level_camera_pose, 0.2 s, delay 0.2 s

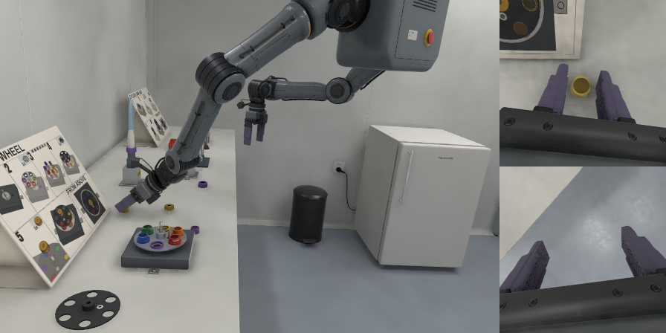R 40 349 1542, -3 100 -1, 50 2 87, 94. L -365 488 1122, -76 63 12, 15 -1 99, 38. Base. Camera 513, 2 29 96, 100 -7 0
R510587635497600499550502587094 L409622531424563512515499599038 B500500500

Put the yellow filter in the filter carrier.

L409622530424563511515500599000
